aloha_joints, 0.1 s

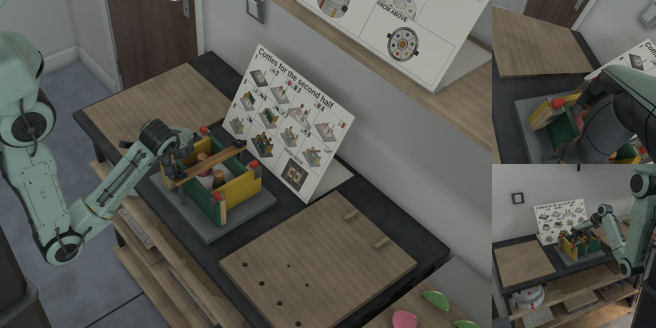R joints 14 -7 135 25 -98 -33, 454 9 156, 2 1 -100, 87 49 2, 33, tips 16 19 149, 20 90 150, 8 52 90, -13 48 79. Torso joints 764. Camera -315 -942 1434, 51 46 -73, 67 -75 0
[0.248, -0.119, 2.361, 0.440, -1.705, -0.577, 0.29, 0.016, 0.019, 0.149, 0.020, 0.090, 0.150, 0.008, 0.052, 0.090, -0.013, 0.048, 0.079, 0.764]

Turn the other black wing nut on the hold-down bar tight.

[0.220, -0.064, 2.304, 0.429, -1.693, -0.555, 0.27, 0.020, 0.021, 0.149, 0.020, 0.089, 0.150, 0.008, 0.053, 0.089, -0.013, 0.049, 0.079, 0.764]
